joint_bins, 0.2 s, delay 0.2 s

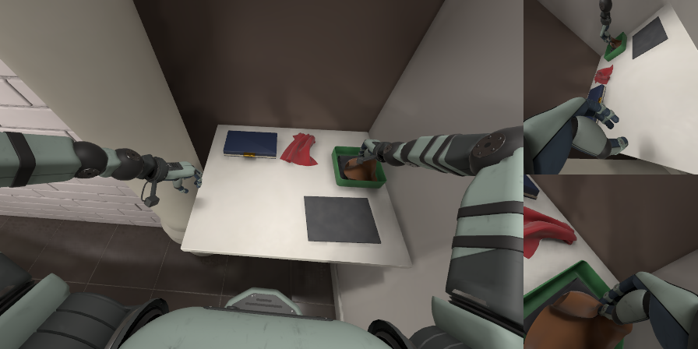R joints 113 25 4 76 -5 8 -24, 659 -338 83, 16 0 -99, 99 -2 16, 0, tips 12 32 105, 19 41 105, 5 43 106, -8 36 47. L joints 152 47 0 125 4 -6 -77, 431 246 153, 0 0 -100, -69 72 0, 24, tips 13 -21 104, 20 -58 106, 5 -58 106, -8 -33 56. Torso joints 787. Base. Head 5 54. Camera 128 6 670, 58 5 -81, 8 -100 0

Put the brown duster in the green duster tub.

124 127 129 123 127 128 129 1 128 128 128 128 128 128 128 128 128 128 128 128 128 128 128 128 128 128 128 77 128 128 128 128 128 128 128 128 128 128 128 128 128 128 128 128 128 128
